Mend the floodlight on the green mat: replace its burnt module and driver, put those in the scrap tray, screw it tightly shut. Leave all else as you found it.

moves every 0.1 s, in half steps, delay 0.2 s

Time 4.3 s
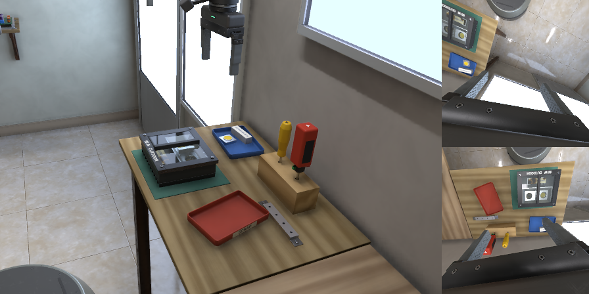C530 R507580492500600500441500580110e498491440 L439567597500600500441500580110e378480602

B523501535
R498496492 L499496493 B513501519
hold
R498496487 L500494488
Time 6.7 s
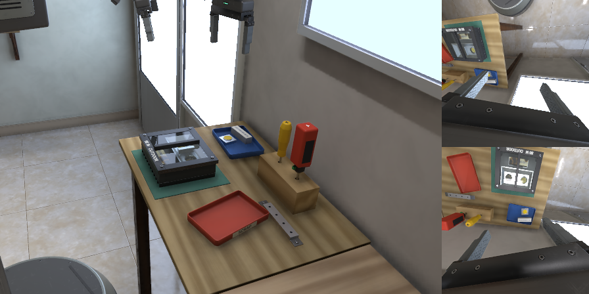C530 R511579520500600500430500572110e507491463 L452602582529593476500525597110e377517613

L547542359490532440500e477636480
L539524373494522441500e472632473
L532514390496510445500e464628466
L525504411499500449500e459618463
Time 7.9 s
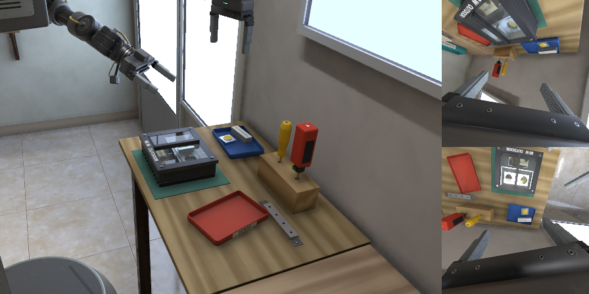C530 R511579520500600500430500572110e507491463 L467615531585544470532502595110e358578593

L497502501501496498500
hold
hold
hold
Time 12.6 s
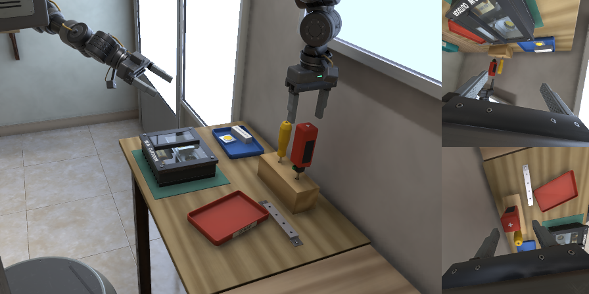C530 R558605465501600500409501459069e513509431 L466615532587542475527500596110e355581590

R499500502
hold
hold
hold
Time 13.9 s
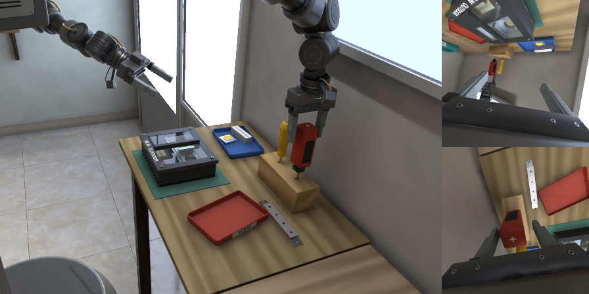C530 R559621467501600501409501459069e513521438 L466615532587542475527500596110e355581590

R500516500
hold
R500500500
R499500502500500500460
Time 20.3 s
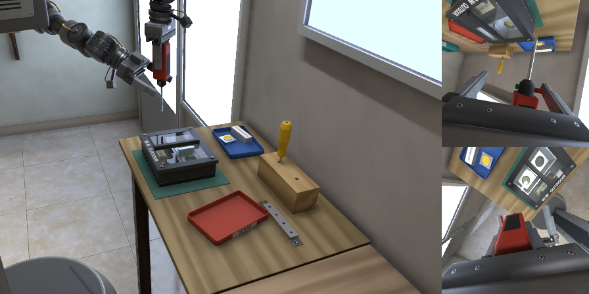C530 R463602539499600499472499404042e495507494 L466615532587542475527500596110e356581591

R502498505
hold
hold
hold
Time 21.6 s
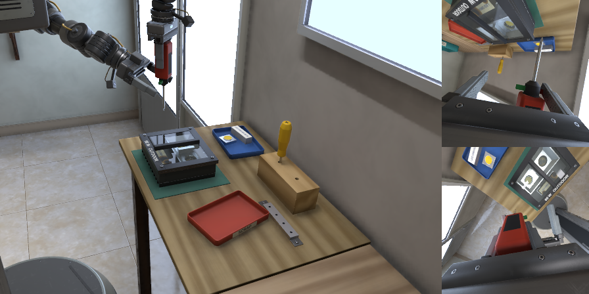C530 R464602540499600500472500404042e495507494 L466615532587542475527500596110e356581591

R552500449 L503532490502524501460
R582500445500498500500e542490430 L505540487501532503460
R589500431500494500500e542488418 L507542488501536503460
R581502417500492500500e540490408 L504544489503536504460
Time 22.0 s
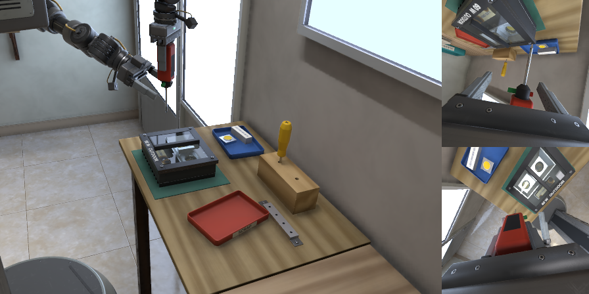C530 R471602533499600500472500404042e501507484 L466620530583543465539499592081e358578592

R568506408500490500500e540494401 L501546489503536504460
R563500405500488500500e533498397 L501542489501536503463
R560502401498488499500e528498394 L501544487502536501500e552480486
R559506400498488499500e521502393 L501550487503534502500e554488478
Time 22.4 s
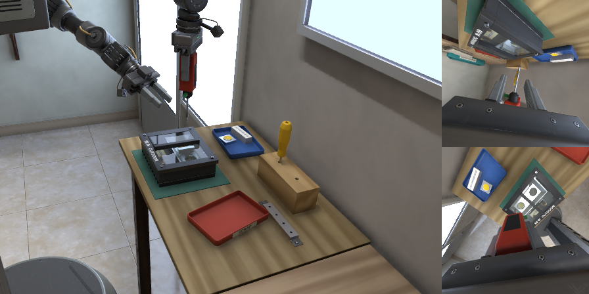C530 R487602516499600500478500402042e509505464 L467629528571545446561500579023e366574592

R558500409500490500500e515494400 L509546489502526501500e552488465
R550506416500490500500e509500406 L507556488501520503500
R538502437500492500500e504500429 L508548486
R525500456e500500454 L506536490
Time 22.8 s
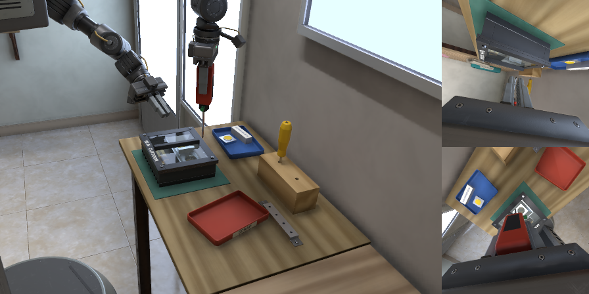C530 R500604495499600500487500401042e513505443 L468641525556546431578500563006e377573585

R512498479498498499500 L501528494
L501518498
L500516500
L500514500
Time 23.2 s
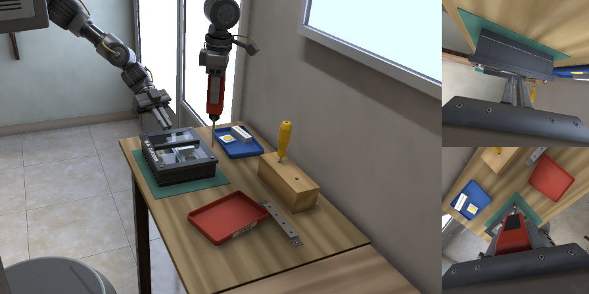C530 R504604489499600500490500401042e513505437 L469646524555547431578500562006e380575580

hold
hold
L496514503
hold
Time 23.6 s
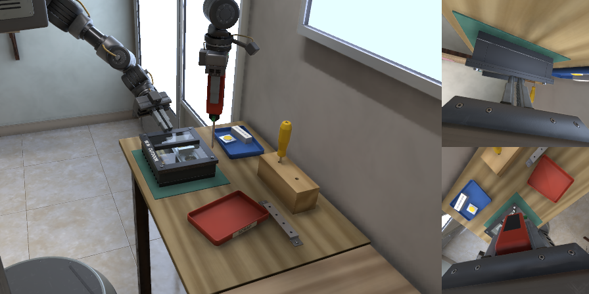C530 R503604489500600500490500401042e513505437 L470647523555546430578499562006e380576579

hold
hold
hold
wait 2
R503500502
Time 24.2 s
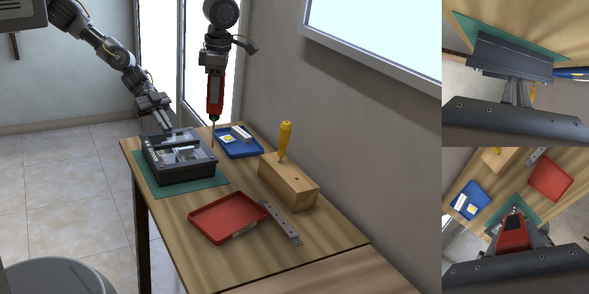C530 R503604489500600500490500401042e513505437 L470647523556545430578499562006e380576579

R505500503
hold
hold
hold
hold
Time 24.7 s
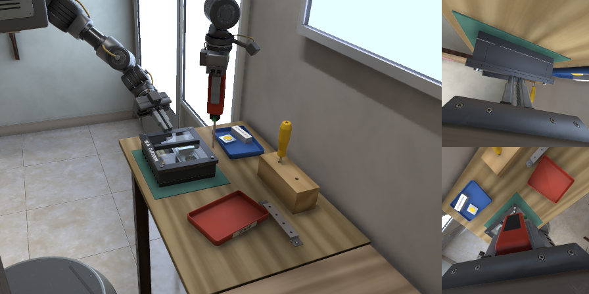C530 R504604489500600500490500401042e513505437 L470647523556545430578499562006e380576579

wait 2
R501516503502500501500
R500534504
R499540502
R501530503
R502524501
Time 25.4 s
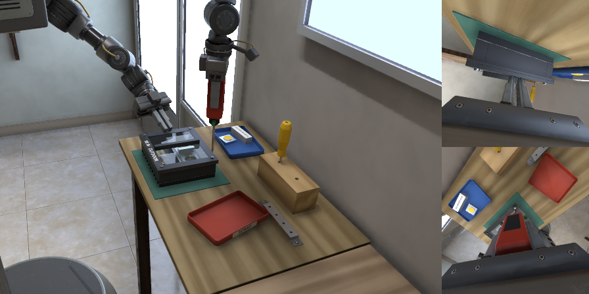C530 R504610489499600500489500401042e513509438 L470647523556545430578499562006e380576579

R501518503
R500512500
hold
hold
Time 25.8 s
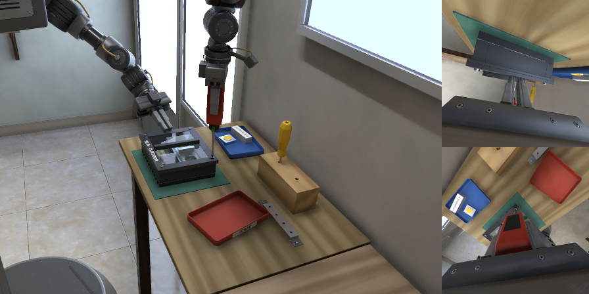C530 R503612489500600500489500401042e513511439 L469647523556545430578499562006e380576579

hold
hold
R503516499
R502518501
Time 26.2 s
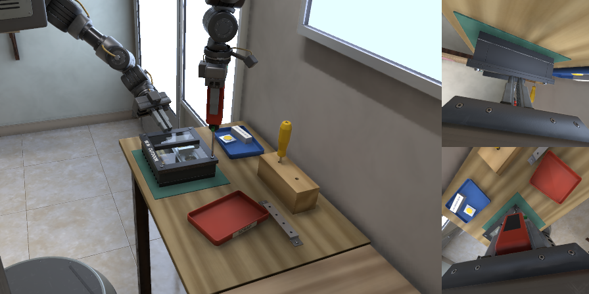C530 R503612489500600500490500401042e513510439 L469647523556545430578499562006e380576579

hold
hold
hold
hold
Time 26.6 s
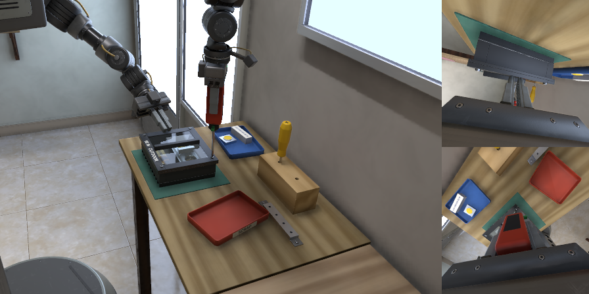C530 R503611490500600500490500401042e513510439 L469647523556545430578499562006e380576579

hold
R503520499
hold
R503520499
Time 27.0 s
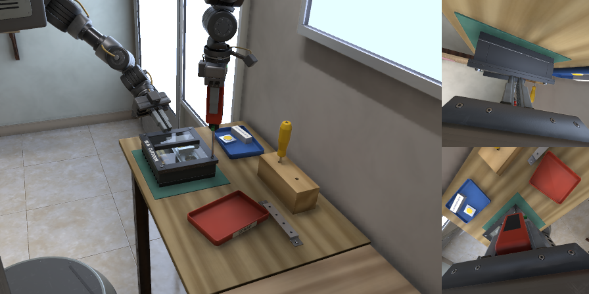C530 R503611490500600500490500401042e513510439 L469647523556545430578499562006e380576579

R503520499
hold
R503520499
hold
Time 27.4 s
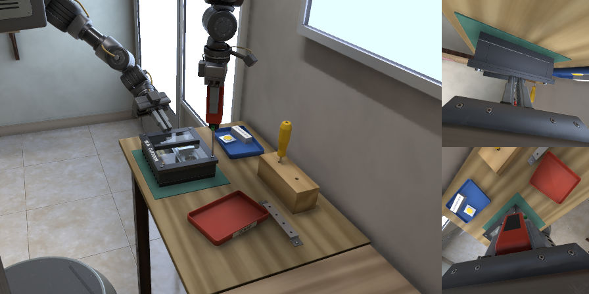C530 R503611490500600500490500401042e513510439 L469647523556545430578499562006e380576579

R503520499
R503520499
hold
hold
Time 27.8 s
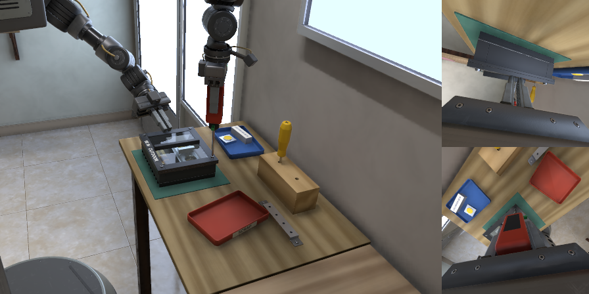C530 R503611490500600500490500401042e513510439 L469647523556545430578499562006e380576579

hold
hold
hold
hold
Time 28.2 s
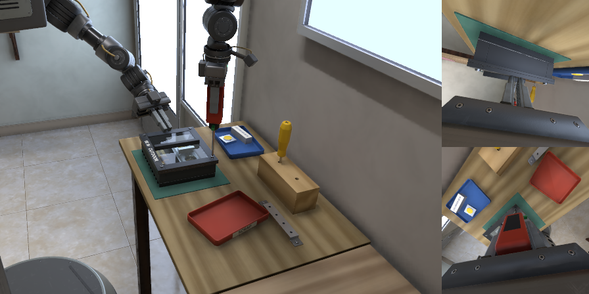C530 R503611490500600500490500401042e513510439 L469647523556545430578499562006e380576579

R503518499
hold
hold
hold
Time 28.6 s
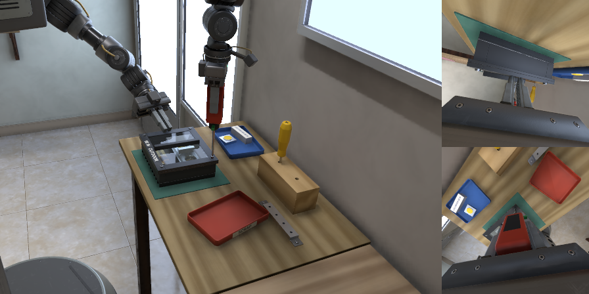C530 R503611490500600500490500401042e513510439 L469647523556545430578499562006e380576579

hold
R503500499
R503484499
R503468499
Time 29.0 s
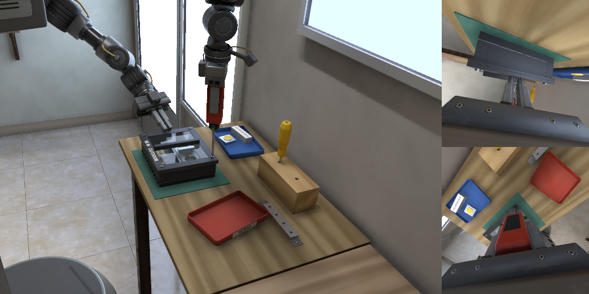C530 R503611489500600500490500401042e513510438 L469647523556545430578499562006e380576579

R496462503
R470472517e499476522
R439488535
R416496547
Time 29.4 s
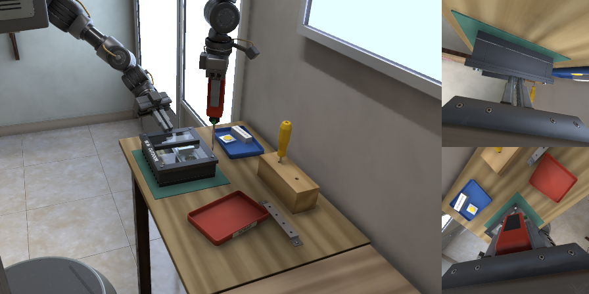C530 R502605490499600501489500401042e513506438 L470647523556545430578499562006e380576579

R403500553
R398498555
R398498555e480500606
R399498553 Le501504503
